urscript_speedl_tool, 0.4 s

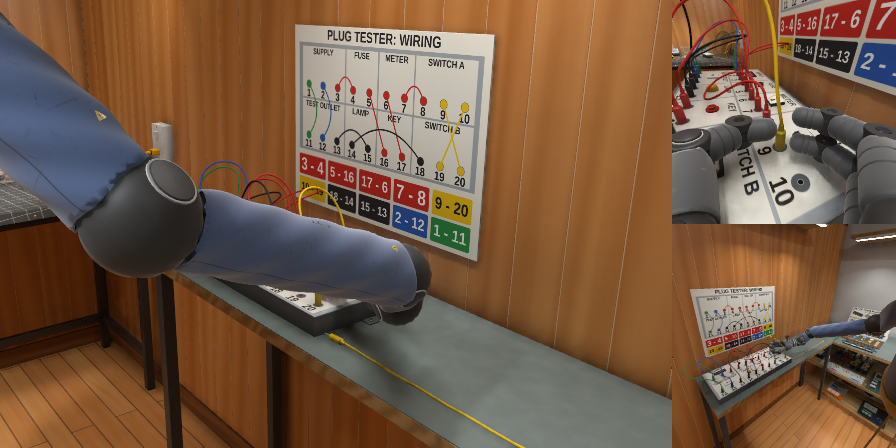R 37 471 1243, -24 15 96, 97 1 24, 13, tips 0 -19 159, 15 17 160, -15 17 160. Base. Camera 546, 0 30 95, 100 -1 0

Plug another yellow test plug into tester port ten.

speedl(in_tool([0.054, -0.030, -0.094, 0.00, 0.00, 0.00]), a=5)
rq_move(233)
set_thumb([0.000, 0.000, 0.000])
set_index([0.000, 0.000, 0.000])
set_middle([0.000, 0.000, 0.000])
set_base([0.000, 0.000, 0.000])
